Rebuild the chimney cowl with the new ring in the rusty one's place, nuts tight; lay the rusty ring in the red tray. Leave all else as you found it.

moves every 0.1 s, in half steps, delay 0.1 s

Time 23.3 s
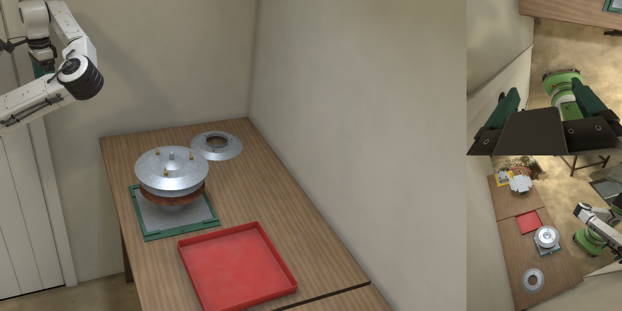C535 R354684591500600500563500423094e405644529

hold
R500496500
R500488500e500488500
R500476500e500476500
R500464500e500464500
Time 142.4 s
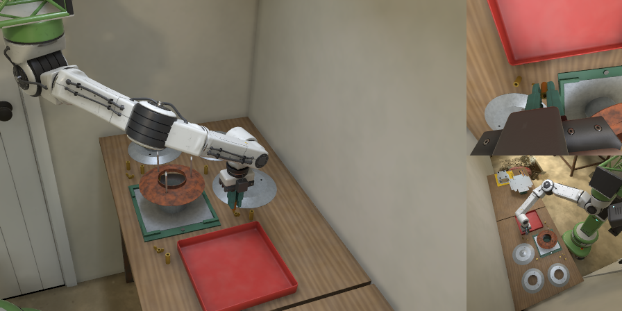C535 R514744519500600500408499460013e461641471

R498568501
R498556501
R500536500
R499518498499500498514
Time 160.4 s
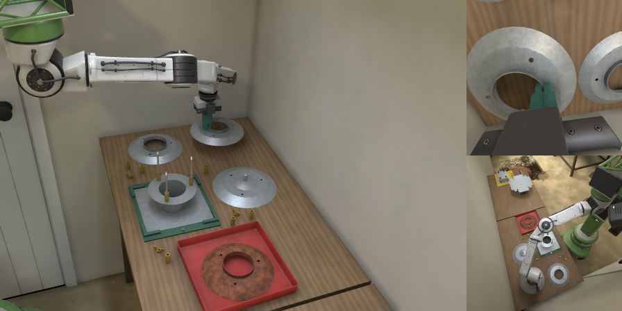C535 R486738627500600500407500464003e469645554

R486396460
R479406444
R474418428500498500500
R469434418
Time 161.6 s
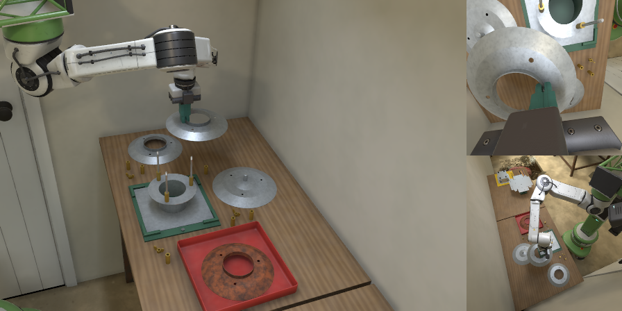C535 R468704577500600500407500463003e470610503

R462498395500498500500
R460498395e453504393
R462500397e445514389
R463508400
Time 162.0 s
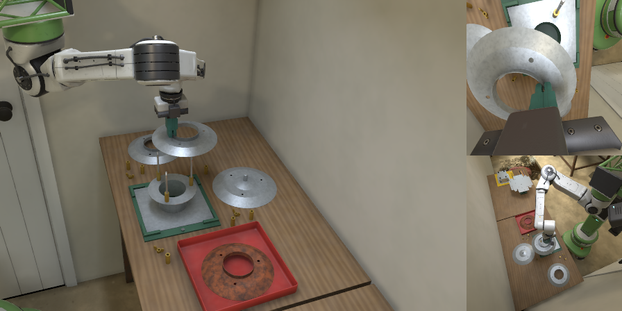C535 R460704554500600500408500462003e462609480

R466516410
R476526436
R488532466
R495522489
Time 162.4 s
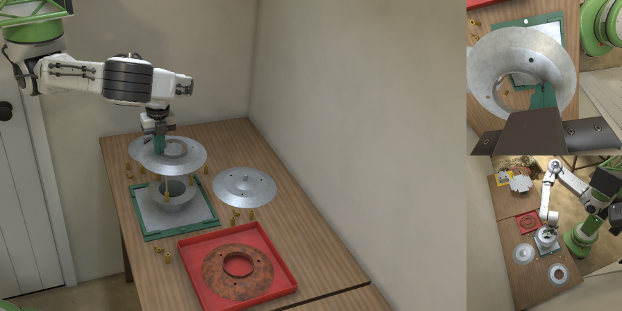C535 R453708536500600500407500462003e451611463

hold
R500498500
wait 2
R502502499
R502508499
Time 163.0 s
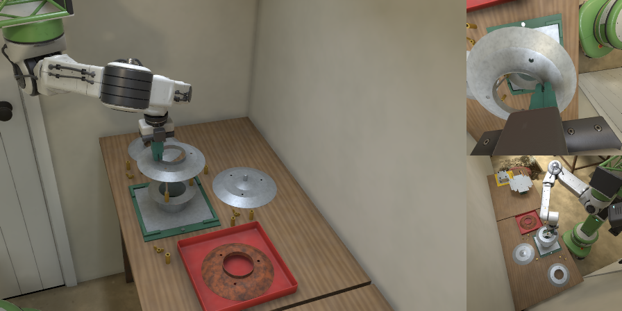C535 R453711534500600500407500462003e451613462

R502510501
R501508502
R500508500
R500510500
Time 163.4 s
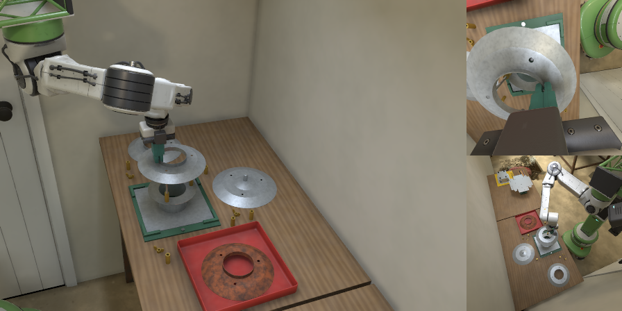C535 R453713534500600500407500462003e451615462

R500510500
R500508500
R500508500
R500510500
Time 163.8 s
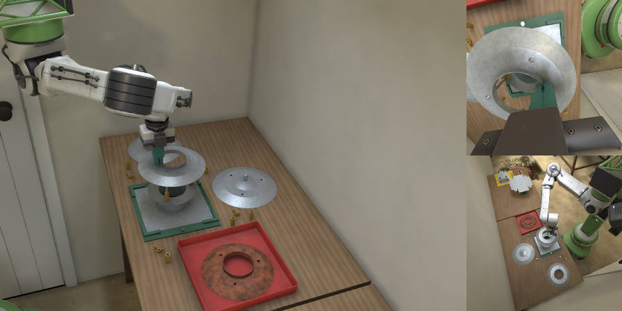C535 R453716534500600500407500462003e452617463

R500510500
hold
R500500500
hold
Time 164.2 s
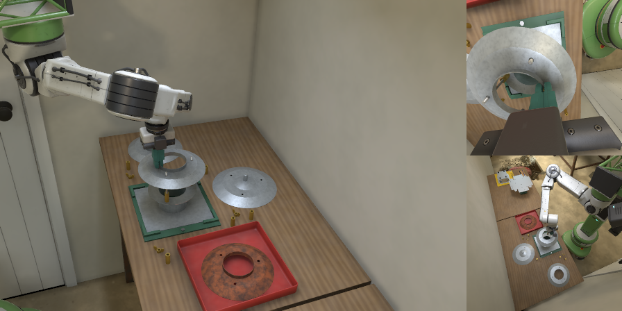C535 R453718534500600500407500462003e453619463

hold
R500516500
R500536500
R500546500
R500544500
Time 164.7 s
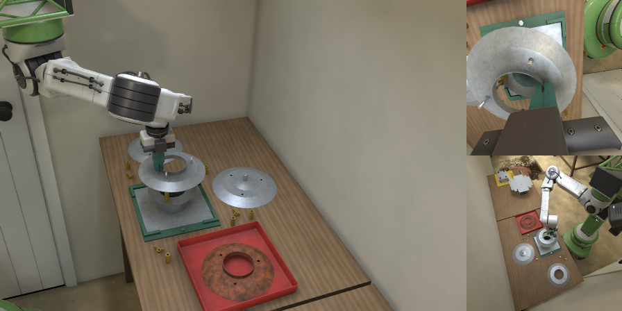C535 R453722534500600500407500462003e454622463

R500542500
R500540500
R500530500
R500520500499500498519
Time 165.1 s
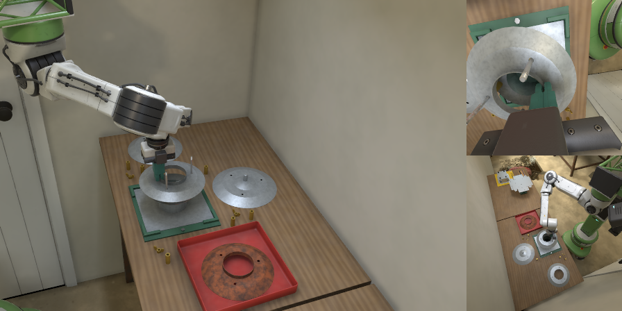C535 R453732534500600500408500462003e456630465

R500508500
hold
hold
hold
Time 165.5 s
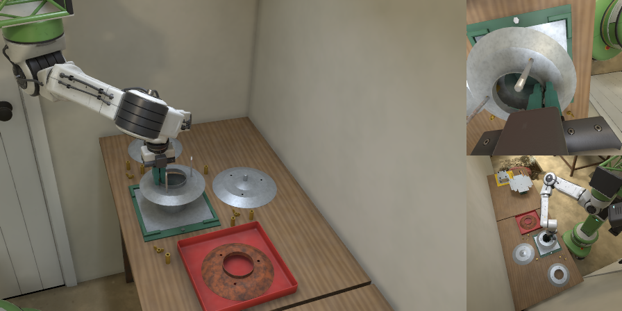C535 R453735534500600500407500462013e457632465

hold
hold
hold
R500478500
R500452500
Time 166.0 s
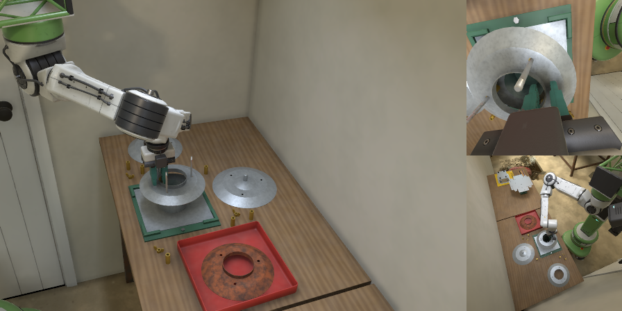C535 R453734534500600500408500462022e457632465

R498430501
R498422501501500502505
R500420500501498502500
R504428505500496500500
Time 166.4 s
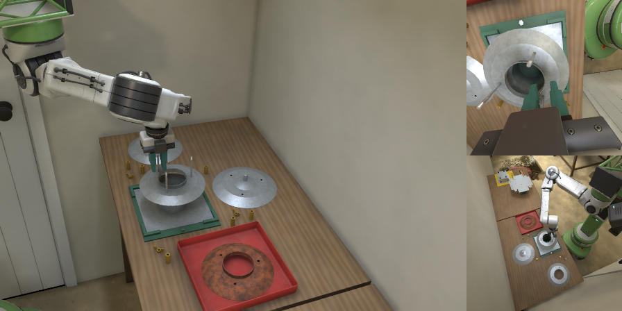C535 R453719534500600500408500462022e454621464

R518446526500488500500
R536464550500480500500
R551480570500476500500
R558492581500474500500
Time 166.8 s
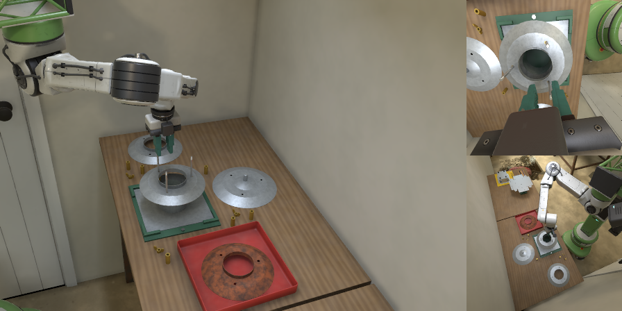C535 R458709542500600500412500452027e454612467

R560500586500474500500
R560500586500474500500
R562500586500474500500
R562506586502472499500
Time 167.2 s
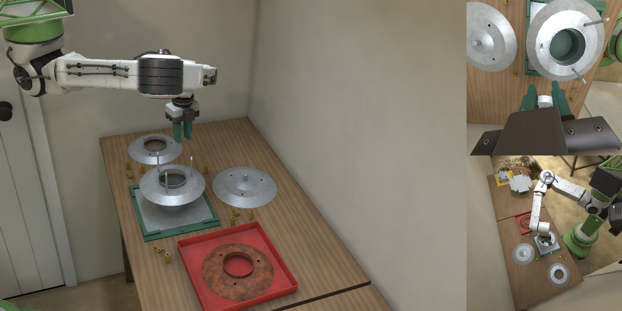C535 R470709558500600499422499438027e465616483

R558524581502470499500
R552542574502470499500
R544566562499470498500
R535582548499468498500
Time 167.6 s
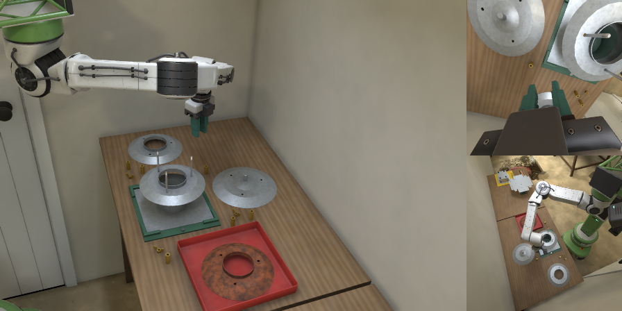C535 R483715577499600500439500421027e472625499

R524596532501470498500
R517600522502472499500
R510602514500476500500
R507596508499478498500
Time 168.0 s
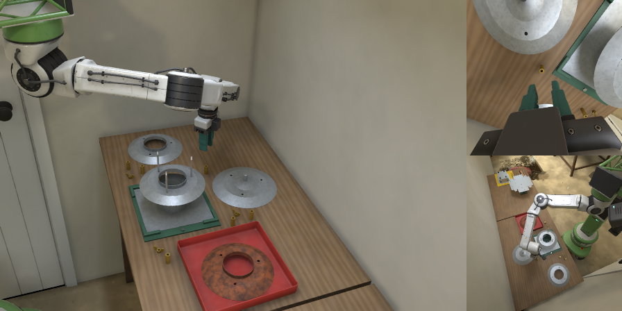C535 R488735584499600500458499409027e475639510

R501576504501484498500
R500552500501490498500
R500526500502494499500
R499508498500498500500
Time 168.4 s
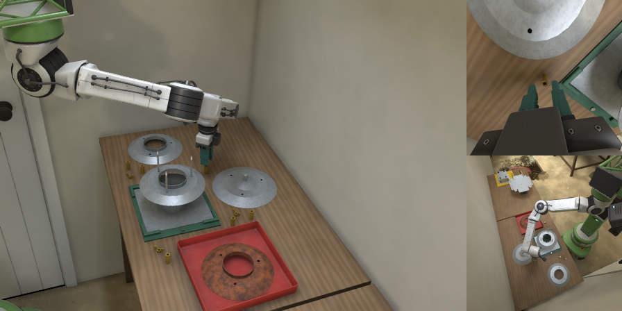C535 R489750585500600500468500405027e474650515

hold
R500498500
R500502500
R500516500
R498532501
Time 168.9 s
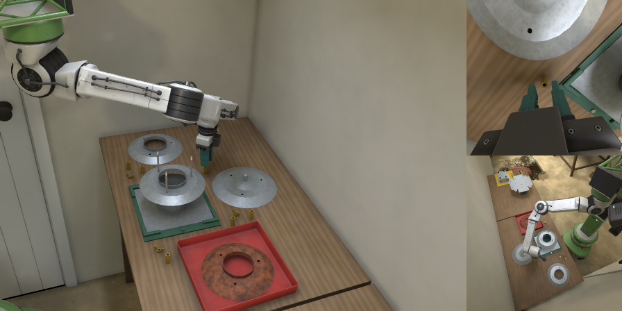C535 R489751585500600500468500405027e474651515

R498538501
R500534500
R500520500
hold
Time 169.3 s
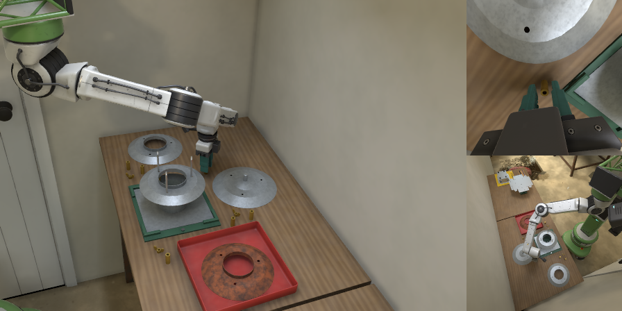C535 R489758585500600500468500405027e473656517

hold
R500498500500500500482
hold
hold
R500500500
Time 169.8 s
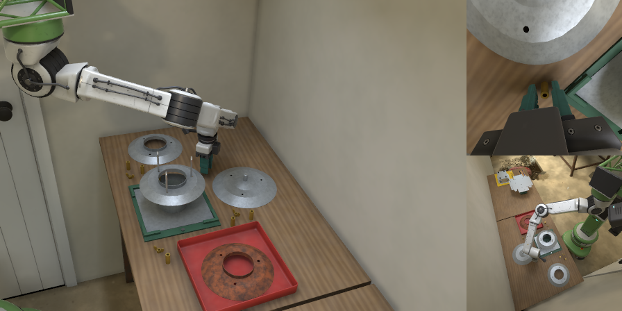C535 R489759585500600500468500405027e473656517

hold
hold
hold
hold
R500478500
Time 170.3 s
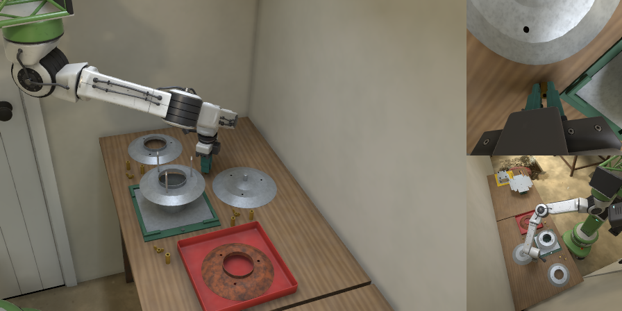C535 R489759585500600500468500405013e473657517

R500454500
R500430500
R499416498
R499404496
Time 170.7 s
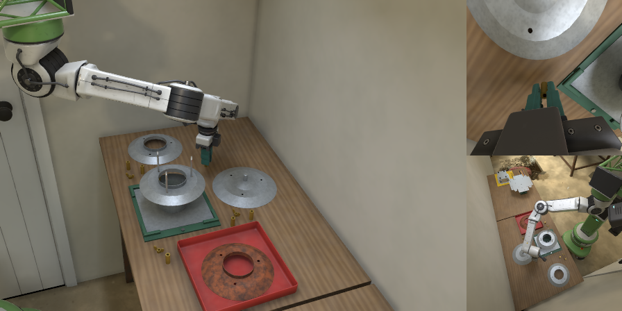C535 R489748585500600500468500405013e474651515

R498398492
R496396487
R494398479
R490402467
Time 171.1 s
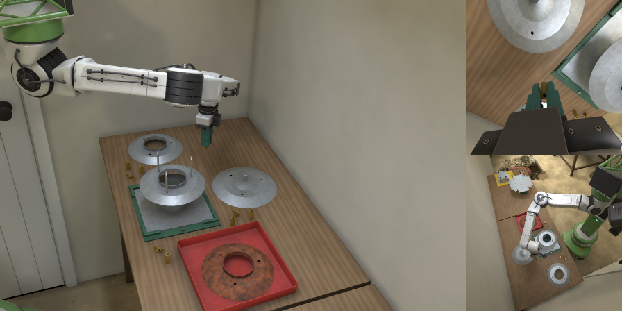C535 R488726583500600500468500405013e475636510

R488408455
R484422440
R479438425
R477462411
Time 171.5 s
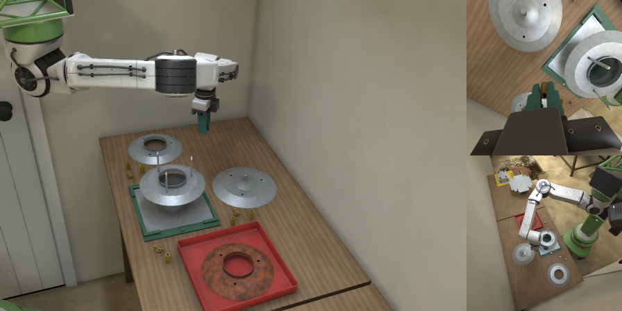C535 R486710574500600500468500405013e472623498

R475482403
R475500403
R477508411
R482518434
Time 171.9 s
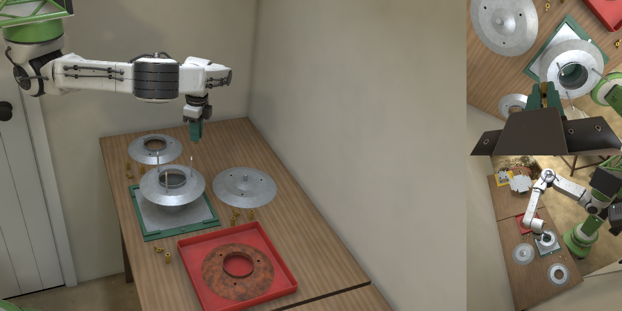C535 R480705552500600500468500405013e463617479

R488524462
R495518485
R498506494
hold
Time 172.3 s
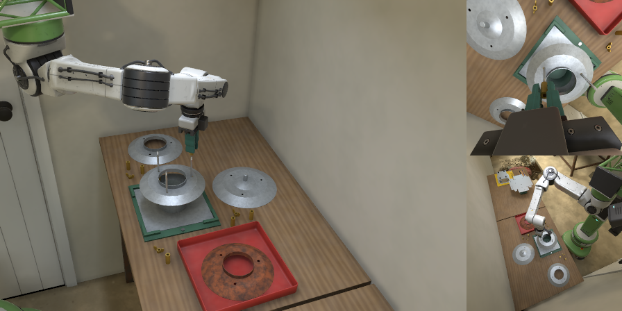C535 R478709545500600500468500405013e459618471

hold
R500500500
R500504500
R500508500
R500510500
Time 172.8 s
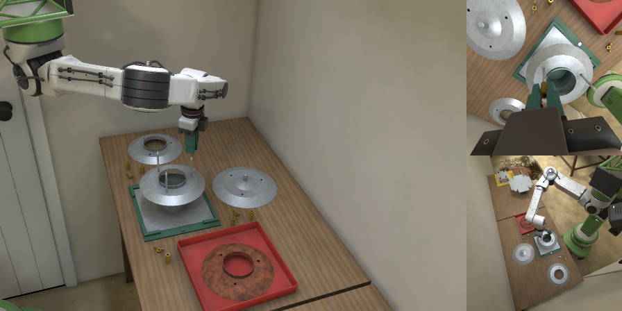C535 R478710544500600500468500405013e459618471

R501510502
R501510502
R500510500
R500510500
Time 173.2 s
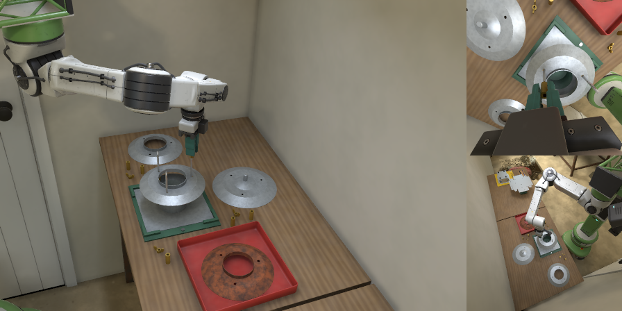C535 R478712544500600500468500405013e459620471

R500510500
R500512500
R500510500
R500506500
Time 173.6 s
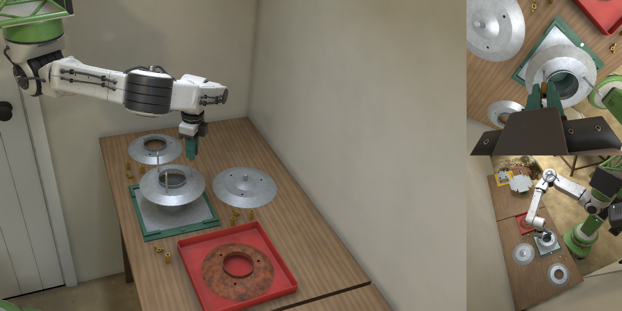C535 R478714544500600500468500405013e460621472

hold
hold
hold
R500518500
R498536501
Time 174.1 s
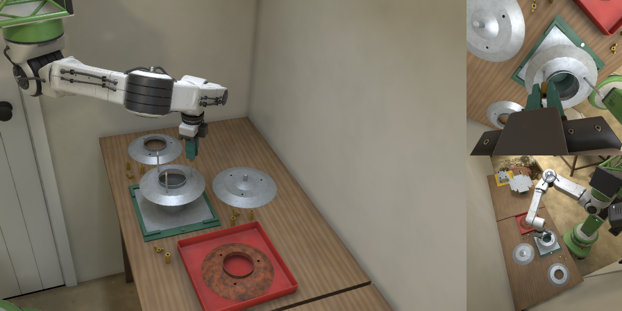C535 R478715544500600500468500405013e460622472

R498548501
R499550498
R500546500
R500538500
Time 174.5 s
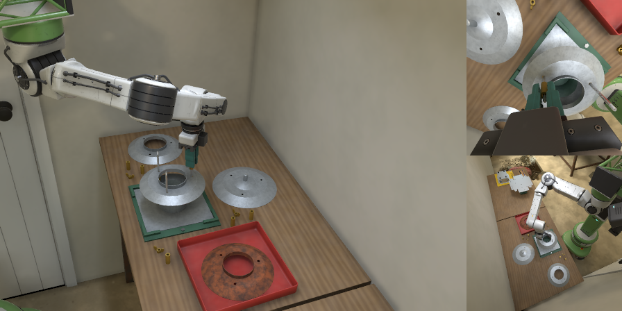C535 R478724544500600500468500405013e462628473

R500526500
R499518498500500500514
hold
R500502500
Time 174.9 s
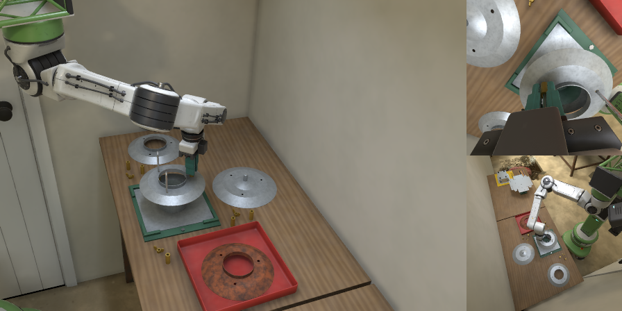C535 R478730544500600500468500405013e463632474

hold
hold
hold
hold
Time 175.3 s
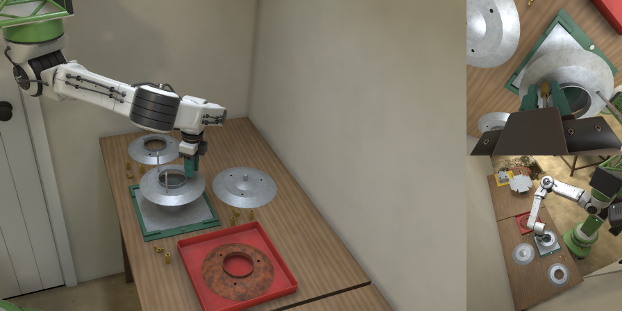C535 R478731544500600500468500405027e463632474

hold
R498476501e496490495
R500450500e492472488
R500428500e487456485
R498420501
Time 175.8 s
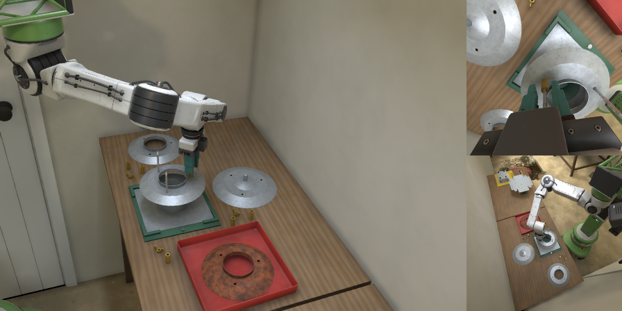C535 R478726544500600500468500405027e462630473

R490426507
R479440515
R451464532
R427480549
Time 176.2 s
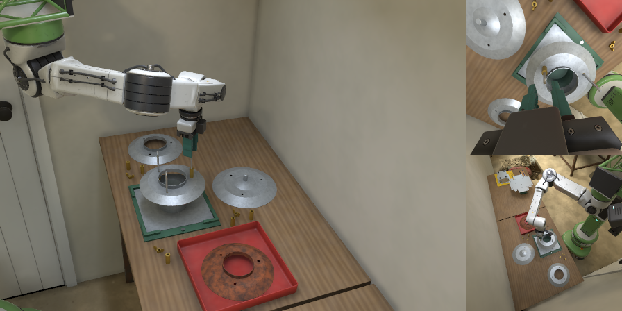C535 R477712545500600500468500405027e460620472

R414492560
R410498563
R410500561
R410500561
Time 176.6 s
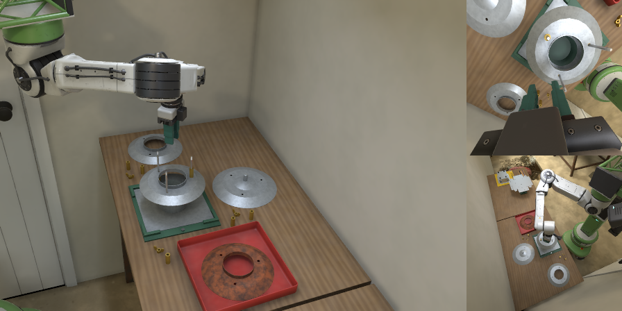C535 R459709557500600500468500405027e465617482

R410506561
R410512561
R413526558
R419540556
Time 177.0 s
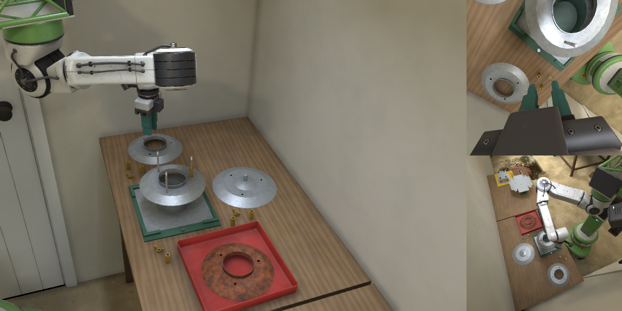C535 R440710570500600500468500405027e472619502

R427560549
R438574542
R451586532
R463596524
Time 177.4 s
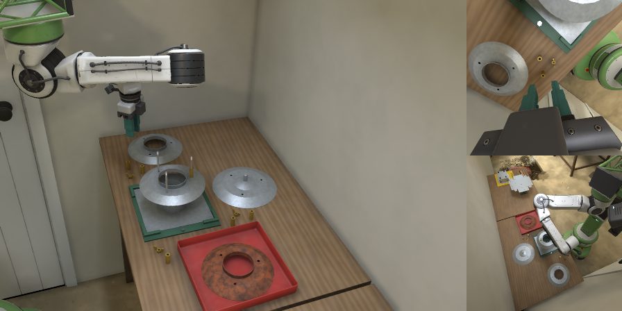C535 R424722581500600500468500405027e475631526

R476600516e493586538
R485596511
R493578504
R496554501
